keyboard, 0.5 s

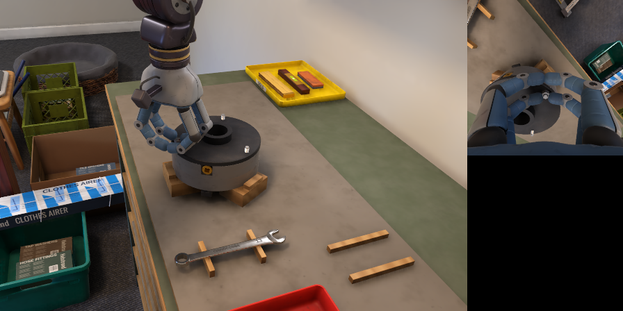R -85 378 580, 0 100 0, -93 0 38, 0, tips 19 -7 130, 18 6 130, -18 12 131, -18 -11 131. Base. Camera 483, 2 56 83, 100 -4 0

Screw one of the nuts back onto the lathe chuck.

> a10 w14 e60
